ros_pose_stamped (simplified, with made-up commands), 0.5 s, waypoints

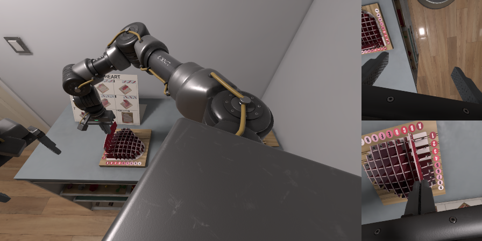R 577 -320 159, 1 0 -100, 92 40 1, 1. L 454 -56 394, 0 0 -100, 0 100 0, 110. Base. Head -66 49. Camera 83 -71 731, 27 -60 -75, -91 -41 0
right_pose: {position: {x: 0.5765, y: -0.3201, z: 0.1593}, orientation: {x: 0.547, y: 0.837, z: 0.003, w: 0.001}}
right_gripper: {position: 0.0013}
left_pose: {position: {x: 0.4541, y: -0.0557, z: 0.3938}, orientation: {x: 0.000, y: -1.000, z: -0.001, w: 0.001}}
left_gripper: {position: 0.1100}
base: {forward: 0.0000, left: 0.0000, turn_left: 0.000}
head: {pan: -1.144, tilt: 0.855}

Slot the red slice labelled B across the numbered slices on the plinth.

right_pose: {position: {x: 0.5756, y: -0.3214, z: 0.1471}, orientation: {x: 0.551, y: 0.835, z: -0.001, w: -0.001}}
right_gripper: {position: 0.0000}
left_pose: {position: {x: 0.4540, y: -0.0557, z: 0.3938}, orientation: {x: 0.000, y: -1.000, z: 0.000, w: 0.000}}
base: {forward: -0.0001, left: 0.0000, turn_left: 0.001}
